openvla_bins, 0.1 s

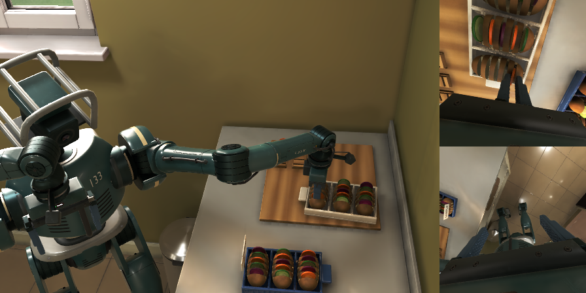R -312 184 1034, 7 79 62, -86 36 -36, 110. L 295 140 1508, 7 77 63, -26 62 -74, 12. Base. Camera 1136, -7 -79 -62

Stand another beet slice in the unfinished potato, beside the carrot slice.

128 128 128 128 128 128 255 128 126 127 128 128 128 28 128 128 128
